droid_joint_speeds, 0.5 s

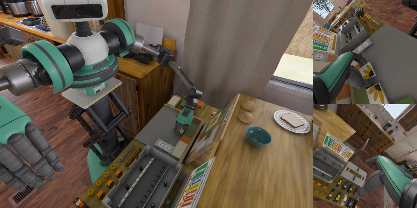R joints -5 94 48 103 93 -91 16, 408 -435 1291, 0 -1 -100, 100 0 0, 96, tips 15 -12 123, 21 106 124, 4 106 125, -13 107 122, -28 104 102. L joints 56 42 -70 79 99 -62 -68, 483 135 842, -1 1 -100, 1 100 1, 47, tips 15 -16 124, 23 -77 125, 6 -77 125, -10 -43 56, -22 -42 51. Torso joints 322. Base. Camera 680 -458 1556, -39 64 -66, 85 53 2

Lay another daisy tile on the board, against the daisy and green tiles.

[0.00, 0.00, 0.00, 0.00, 0.00, 0.00, 0.00, 0.00, 0.000, 0.000, 0.000, 0.000, 0.000, 0.000, 0.000, 0.000, 0.000, 0.000, 0.000, 0.000, 0.000, 0.000, 0.000, -0.02, -0.07, 0.00, -0.11, 0.00, 0.02, -0.06, 0.66, -0.002, 0.025, 0.004, 0.001, -0.013, 0.002, -0.001, -0.013, 0.004, 0.000, 0.000, 0.000, 0.000, 0.000, 0.000, 0.000, 0.000, 0.000, 0.000]
